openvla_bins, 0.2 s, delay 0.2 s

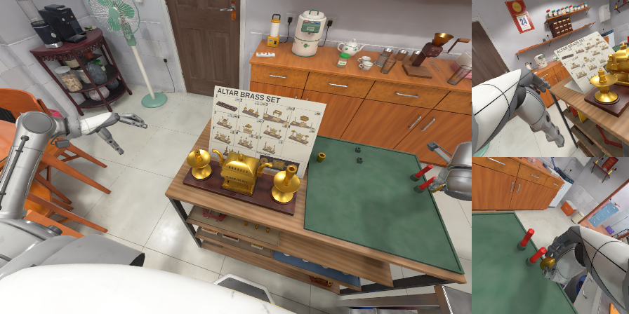R 700 103 645, 1 63 78, 98 -17 13, 20, tips 16 34 134, 25 72 135, 6 69 136, -11 44 62. L -374 -67 668, 44 47 77, -55 81 -18, 104, tips 9 10 133, 25 -112 135, 6 -113 135, -11 -113 131. Base. Camera 653, 0 -63 -78

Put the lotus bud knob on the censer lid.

128 122 121 128 128 128 12 127 128 127 128 128 128 128 128 128 128 129 128 128 128 128 128 128 128 255 128 128 128 128 128 128 128 128 128 128 128 128 128 128 128
